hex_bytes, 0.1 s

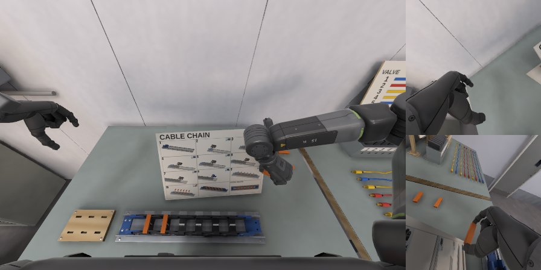R 259 482 238, 5 99 15, 90 3 -43, 34, tips 15 13 124, 15 80 125, 7 45 63, -10 43 56, -22 41 51. L -400 293 269, 0 100 1, -1 1 -100, 48, tips 15 -3 124, 15 -90 126, 7 -43 74, -10 -40 66, -22 -39 60. Base. Head 0 48. Camera 628, 0 74 67, 100 0 0

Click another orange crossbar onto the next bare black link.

70B7648027D3840928CD18008008008008008008008008008008008008008008007FB7FF8028008008007EE800800800800800800800800800800800800800800800800800800800800
